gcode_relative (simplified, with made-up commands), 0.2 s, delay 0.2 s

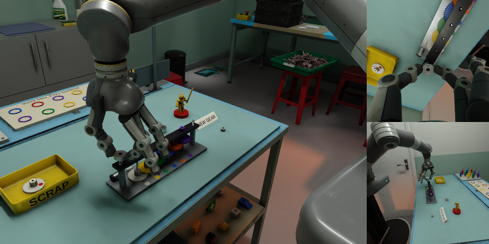R 530 247 124, 0 0 -100, -82 -57 0, 24, tips 0 -24 175, 30 94 176, 0 23 178, -30 95 176. Base. Camera 34 471 493, 68 -55 -49, -62 -79 3

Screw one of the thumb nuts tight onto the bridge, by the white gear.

G91 G1 X-0.2 Y0.3 Z-2.6 A0.0 B0.0 C0.0 S8.5
